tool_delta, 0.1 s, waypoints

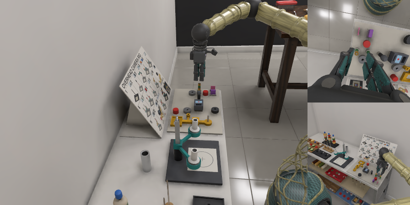R 191 640 1198, -1 100 -1, -28 -1 -96, 36. Camera 1529, -4 55 83, 100 8 0

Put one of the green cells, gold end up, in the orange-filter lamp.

R499493510501500500500
